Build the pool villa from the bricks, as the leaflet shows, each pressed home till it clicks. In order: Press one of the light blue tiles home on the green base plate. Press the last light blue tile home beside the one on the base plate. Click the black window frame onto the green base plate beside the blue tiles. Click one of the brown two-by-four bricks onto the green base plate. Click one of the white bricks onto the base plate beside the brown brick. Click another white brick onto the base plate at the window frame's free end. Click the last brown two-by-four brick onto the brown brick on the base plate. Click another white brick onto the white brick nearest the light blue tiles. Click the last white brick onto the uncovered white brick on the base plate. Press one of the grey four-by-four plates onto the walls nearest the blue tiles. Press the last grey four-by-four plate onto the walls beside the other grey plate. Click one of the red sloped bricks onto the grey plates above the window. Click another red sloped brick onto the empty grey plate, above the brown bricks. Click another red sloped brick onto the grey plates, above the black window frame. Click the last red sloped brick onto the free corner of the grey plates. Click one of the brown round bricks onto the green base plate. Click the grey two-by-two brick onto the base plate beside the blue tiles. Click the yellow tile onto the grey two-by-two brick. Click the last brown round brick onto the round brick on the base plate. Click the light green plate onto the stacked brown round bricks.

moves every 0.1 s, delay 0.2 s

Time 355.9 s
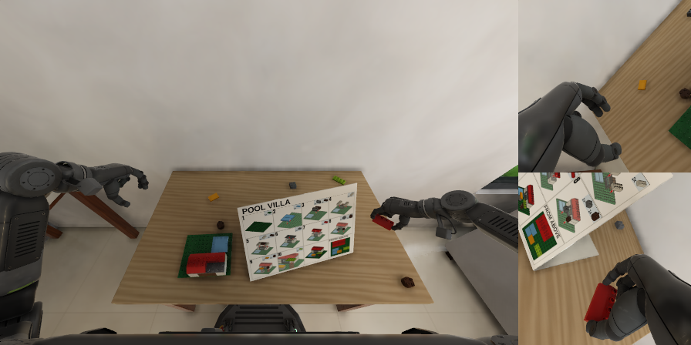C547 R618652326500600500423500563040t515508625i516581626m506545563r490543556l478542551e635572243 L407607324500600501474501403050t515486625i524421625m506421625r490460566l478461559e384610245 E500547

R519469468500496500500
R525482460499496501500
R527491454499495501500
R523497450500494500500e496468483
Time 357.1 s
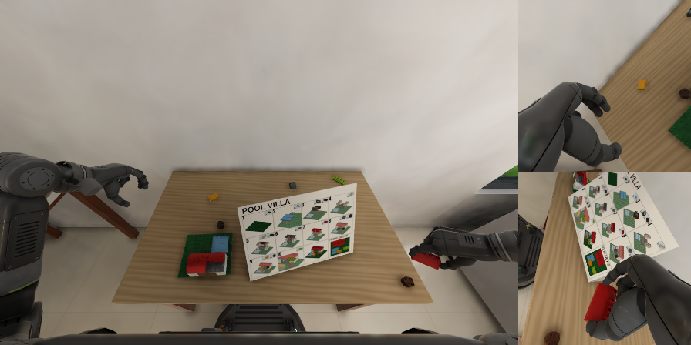C547 R616634286498600501410498544040t515508625i516581626m506545563r490543556l478542551e634535222 L407606324500600501474501403050t515486625i524421625m506421625r490460566l478461559e384610246 E500547

R443499503501495502500
R444499502501495502500
R443499502501495502500
R445499502500495502500
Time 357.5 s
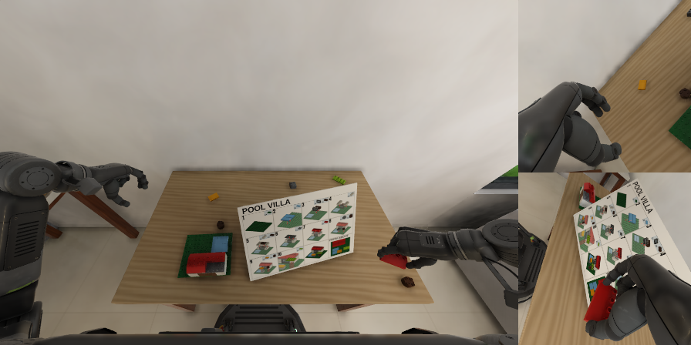C547 R593634286497600502407496536040t516508625i515580626m506545563r490543556l478542551e635535225 L407606324500600501474501403050t515486625i524421625m506421625r490460566l478461559e384610246 E500547

R443499502500494502500
R444500502500494501500
R444500501501495501500
R444500502501496502500
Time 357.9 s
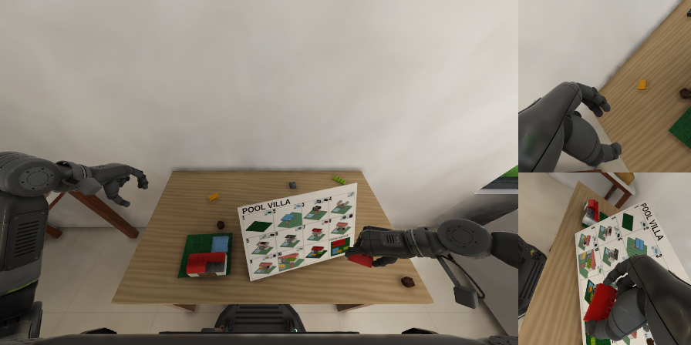C547 R569634287494600502404494528040t516507625i515580625m506545563r490543556l478542551e637544233 L407606324500600501474501403050t515486625i524421625m506421625r490460566l478461559e384610246 E500547

R445499502501496502500
R445499503500495501500
R445499503500495501500
R444499502501495501500
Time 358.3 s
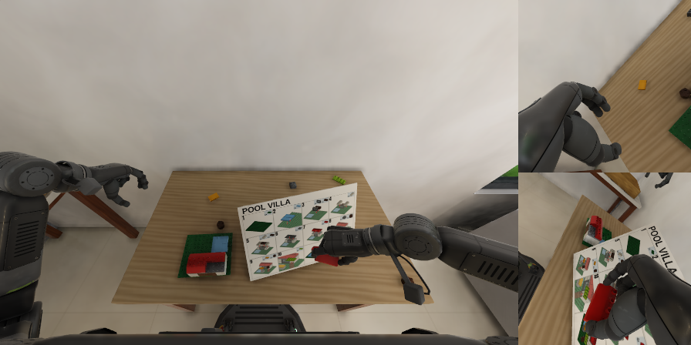C547 R545634287492600502403491521040t516507625i515580625m506545563r490543556l478542551e635571241 L407606324500600501474501403050t515486625i524421625m506421625r490460566l478461559e384610246 E500547

R444499501501495501500t500520498
R444499501500495502500
R444499501500495502500
R444500501500495502500
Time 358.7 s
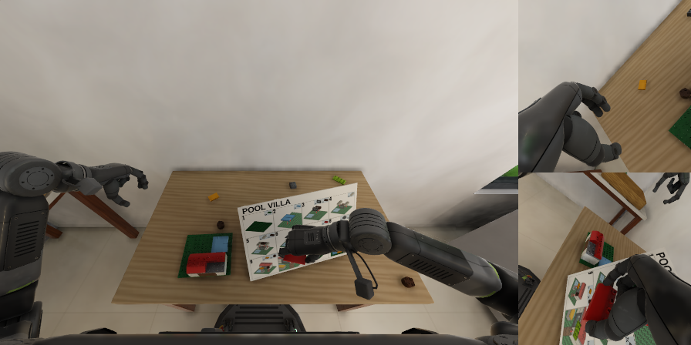C547 R522634288490600502401490514040t516507625i515580625m506545563r490543556l478542551e621599256 L407606324500600501474501403050t515486625i524421625m506421625r490460566l478461559e384610246 E500547

R444499501501494502500
R444499501501494502500
R445499501500495501500
R445500501500495501500
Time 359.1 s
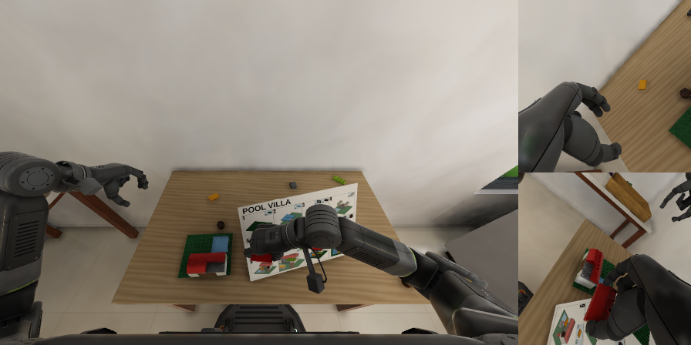C547 R498634288488599501401488506040t515508625i515580625m506545563r490543556l478542551e599614270 L407606324500600501474501403050t515486625i524421625m506421625r490460566l478461559e384610245 E500547

R448502501500495502500
R453511501500496502500
R461521501501497502500
R474531500501497502500
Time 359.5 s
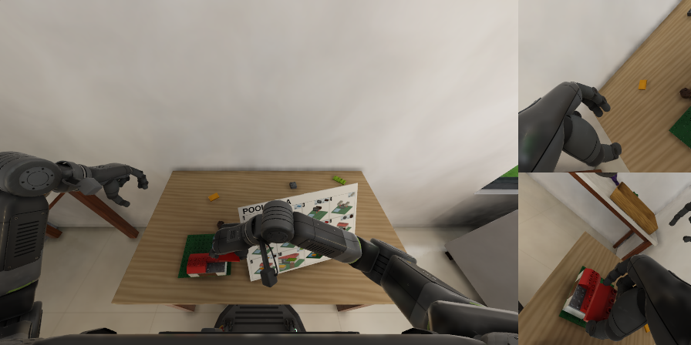C547 R475634289487599500401487499040t515508625i515580625m506545563r490543556l478542551e576619280 L407607324500600501474501403050t515486625i524421625m506421625r490460566l478461559e384610245 E500547

R487537500
R497536500
R501530500
R502523500
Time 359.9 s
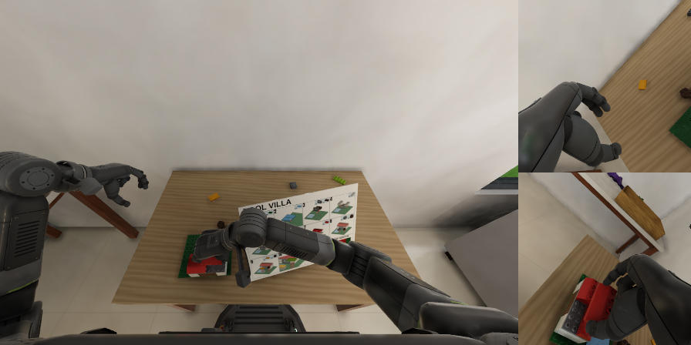C547 R463646289486599500401486494040t515508625i515580625m506545563r490543556l478542551e567622278 L408607324500600501474501403050t515486625i524421625m506421625r490460566l478461559e385610246 E500547

R501516500
R501509500
Rt499520498i502481497
hold
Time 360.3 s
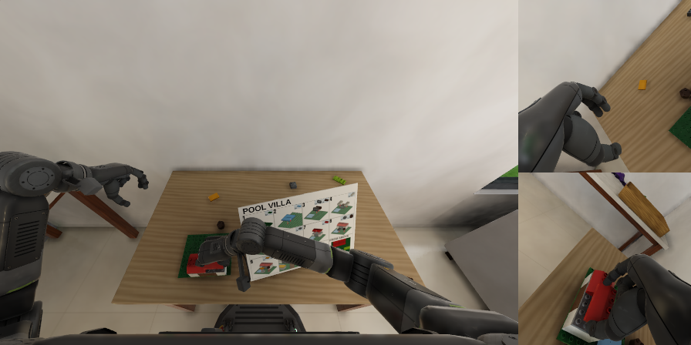C547 R462657289485599500401485494040t515508625i515580625m506545563r490543556l478542551e568624275 L408606324500600501474501403050t515486625i524421625m506421625r490460566l478461559e384610246 E500547

hold
hold
hold
R502499500
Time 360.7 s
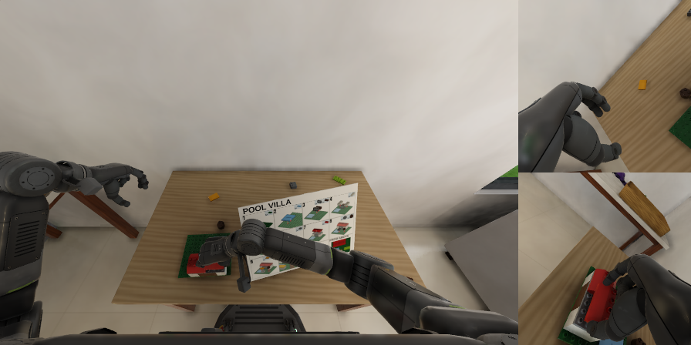C547 R462658289485599500401485495040t514508624i515580625m506545563r490543556l478542551e568625275 L408606324500600501474501403050t515486625i524421625m506421625r490460566l478461559e385610246 E500547

hold
Rt502520498
hold
hold
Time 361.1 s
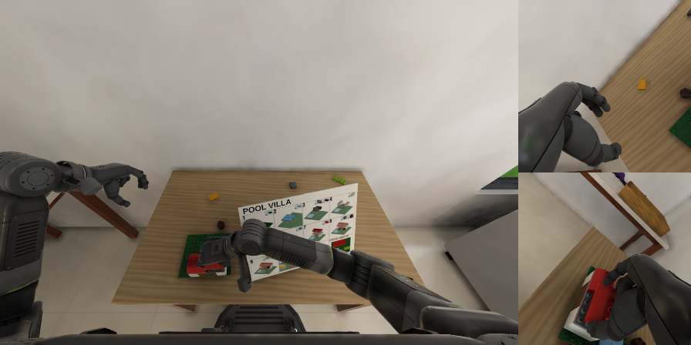C547 R463657289485599500401485495040t513508624i515580625m506545563r490543556l478542551e568625275 L408606324500600501474501403050t515486625i524421625m506421625r490460566l478461559e385610246 E500547

R500504498502502501500
R499509497504504503500
R500513497
R501514499502501501500
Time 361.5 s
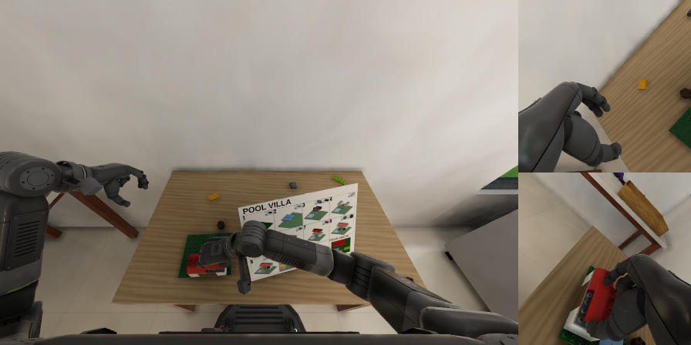C547 R462659289484599502401484496040t514508624i515580625m506545563r490543556l478542551e569625274 L408606324500600501474501403050t515486625i524421625m506421625r490460566l478461559e385610245 E500547

R500511501
R499507501
R499503501
R500502501
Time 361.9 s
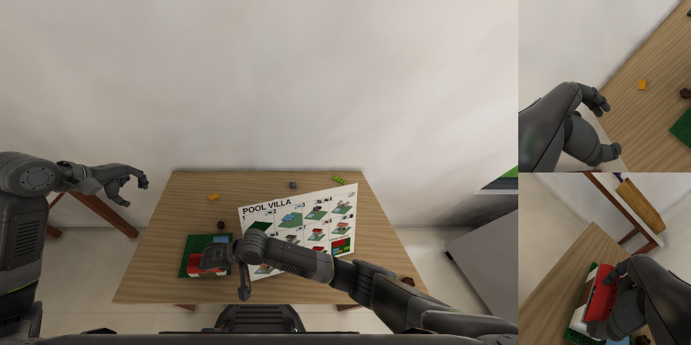C547 R462664289483598505402483498040t514508624i515580625m506545563r490543556l478542551e569627270 L408606324500600501474501403050t515486625i524421625m506421625r490460566l478461559e384610246 E500547

hold
R501501500
hold
hold
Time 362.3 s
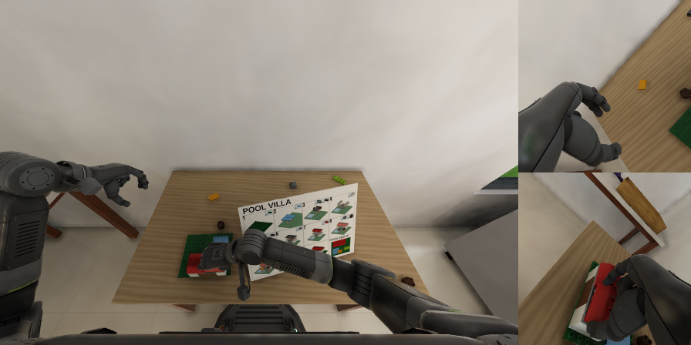C547 R462665289483598505402483498040t514507624i515580625m506545563r490543556l478542551e569627270 L408606324500600501474501403050t515486625i524421625m506421625r490460566l478461559e384610246 E500547

Rt502510500i501491499
Rt501500500i500499500
Rt500499500i500501500
Rt500498500i500501500
Rt500498500i500502500
Rt500497500i500502500
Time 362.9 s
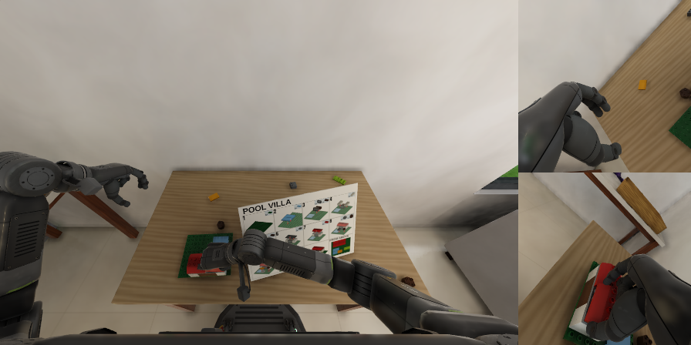C547 R462665289483598505402483497042t514506624i515582625m506545563r490543556l478542551e569627270 L408606324500600501474501403050t515486625i524421625m506421625r490460566l478461559e385610246 E500547

Rt500496500i500507500m500499504r500500503l500499503
Rt501499500i500506500m500500506r500499504
Rt501501500m500500506r500498507l501498506
Ri500501500m500500506
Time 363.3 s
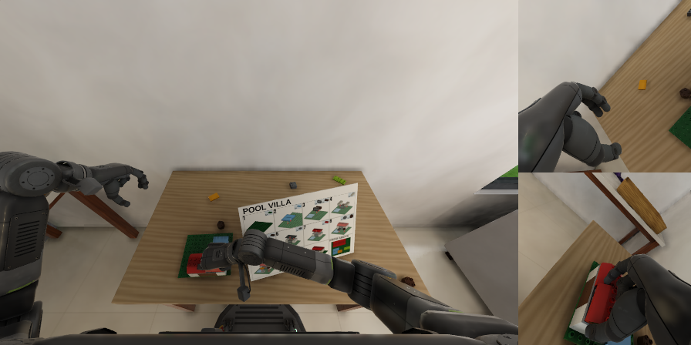C547 R462665289483598505402483497048t514502624i515587626m506544565r490542558l478541552e569627270 L408606324500600501474501403050t515486625i524421625m506421625r490460566l478461559e385610246 E500547

Rm500499505r500501503l500500503
Rr500500502l500500502
R500498500m500500502r500500502
Rr500499502l501499502
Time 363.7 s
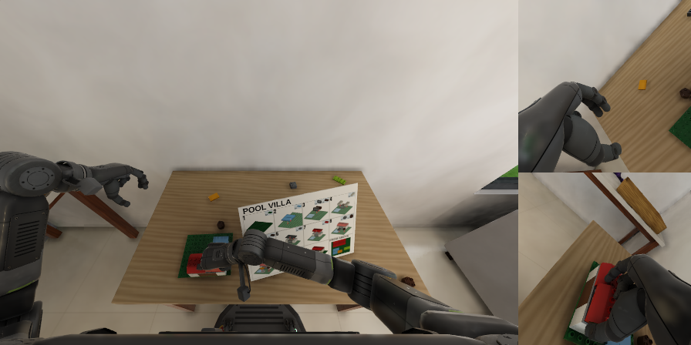C547 R462665289483598505402483498048t515504624i515589625m506543573r490541563l478540557e569627270 L408606324500600501474501403050t515486625i524421625m506421625r490460566l478461559e385610246 E500547

R501496501
R501495501
R501492501500500499500r500500501
R500488501499499498500
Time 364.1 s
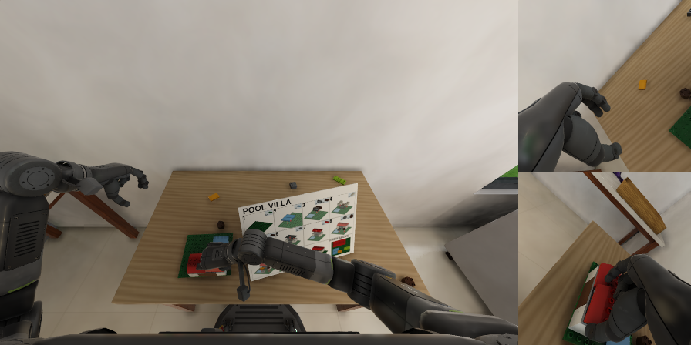C547 R462664289483598505402483497048t515504624i515589625m506544574r490540565l479539559e569627270 L408606324500600501474501403050t515486625i524421625m506421625r490460566l478461559e385610246 E500547

R500487502498499496500
R500491503498499493500
R499496504498499490500
R498499505497499489500
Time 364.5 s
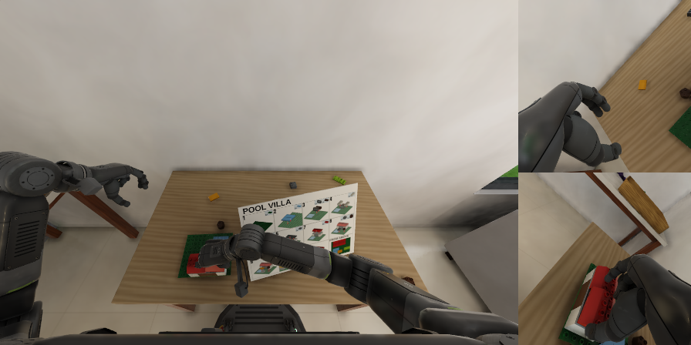C547 R462660289487599503401487497048t515504624i515589625m506544574r490540566l479539559e567626273 L408606324500600501474501403050t515486625i524421625m506421625r490460566l478461559e384610246 E500547

R499499504497499492500
hold
hold
R502500500
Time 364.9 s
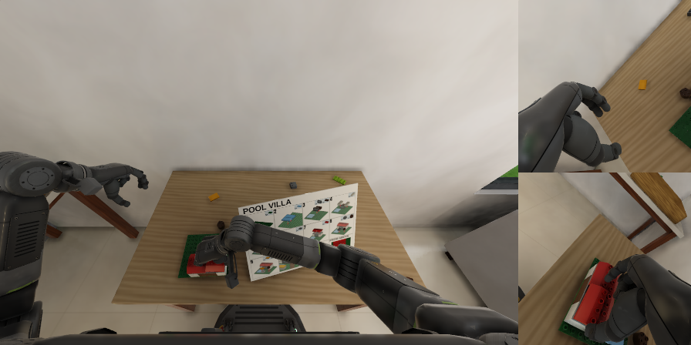C547 R462660291500600500400500495048t515504624i515589625m506544574r490541566l479539559e561623278 L408607324500600501474501403050t515486625i524421625m506421625r490460566l478461559e385610245 E500547

hold
R501500500t500506500i500495500
R501500500501500500500t500511500i500489500
R501501500t500512500i500489500
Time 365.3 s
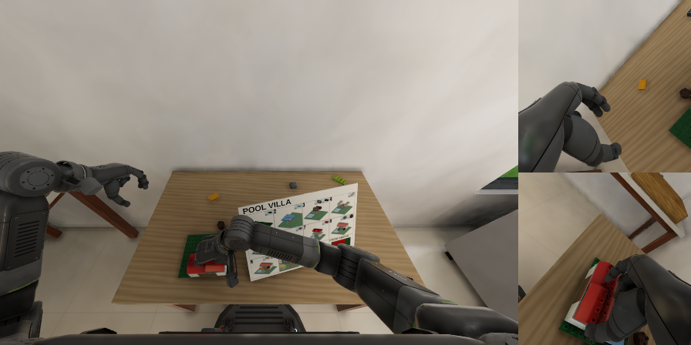C547 R462660291500600500400500495048t515504624i515589625m506544574r490541566l479539559e561623278 L408606324500600501474501403050t515486625i524421625m506421625r490460566l478461559e385610246 E500547

Rt500511500i500489500
Rt500510500i500488500
R501500500t500509500i500488500
Rt500509500i500488500
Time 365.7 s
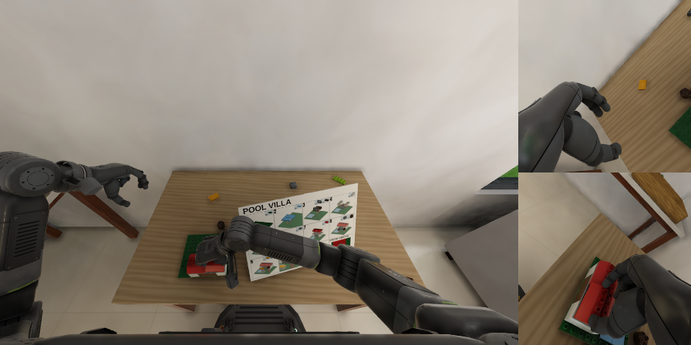C547 R462660291500600501400500495028t515517624i515576626m506544574r490541566l479539559e561623278 L408606324500600501474501403050t515486625i524421625m506421625r490460566l478461559e385610246 E500547

Rt500510500i500499500
R501500500t501502499i501495498r500500499
R501501500t502514495i503482494m500500498r500500497l500501498
Rt503525490i505469488m500500497l501500497
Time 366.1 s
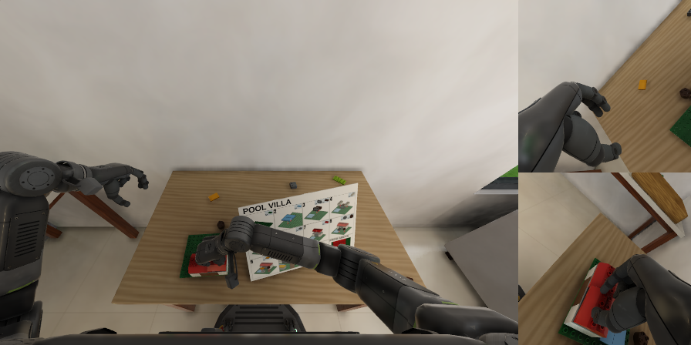C547 R462660291500600501400500495012t515528624i515567626m506544574r490540566l479539559e561623278 L408606324500600501474501403050t515486625i524421625m506421625r490460566l478461559e385610246 E500547

R501500500t503533485i506466483m500500497r500500497l501500497
Rt502524489i504478488m500500497r500500497l501501498
R501500500t499489504i498514505m500500503r500500503l500500503
Rt499490504i497515505m500499503r500500502l500500503
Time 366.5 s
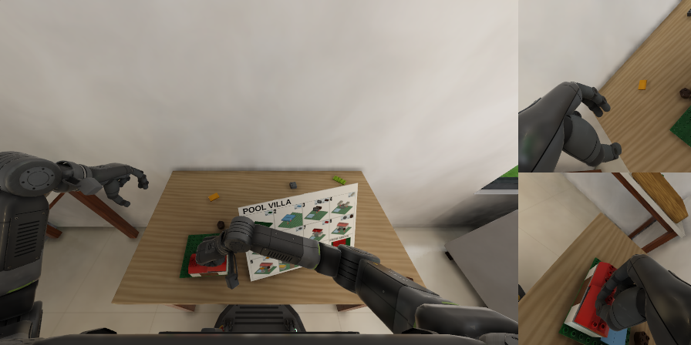C547 R462661291500600501400500495000t516540620i518548620m507544571r490540563l479539556e561623278 L408606324500600501474501403050t515486625i524421625m506421625r490460566l478461559e385610246 E500547

R501500500l500499502
Rt500495501m500500501r500500501l500500501
R501500500
R501501500t501500500i500502500
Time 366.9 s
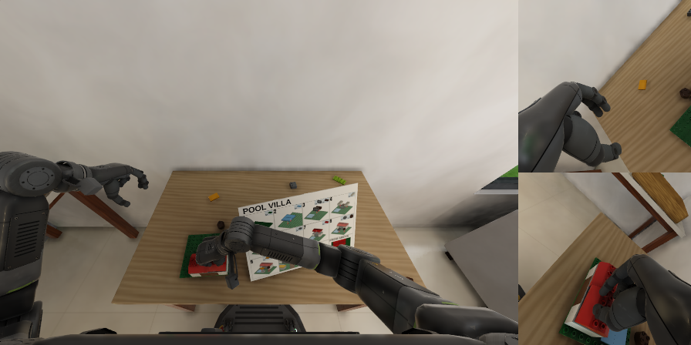C547 R462661291500600501400500495007t515531624i515562625m507543574r490540565l479539559e561623278 L408606324500600501474501403050t515486625i524421625m506421625r490460566l478461559e385610246 E500547

R501503500t500501500r500500501
R501506500
R501508500500499499500
R502510501
